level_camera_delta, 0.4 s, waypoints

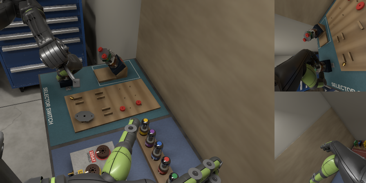R 65 248 162, 56 14 82, 83 -6 -55, 96, tips 15 -12 123, 21 106 124, 4 106 125, -13 107 122, -28 104 102. L -229 577 668, -45 86 24, -60 -9 -79, 15, tips 17 -25 106, 17 -67 108, 6 -43 74, -10 -40 66, -21 -39 60. Base. Camera 684, 6 69 72, 100 -9 0

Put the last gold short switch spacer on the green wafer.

R501500498 L511566473530472533497t500497501i500500500m500500500r500500501l500500501 B500500500
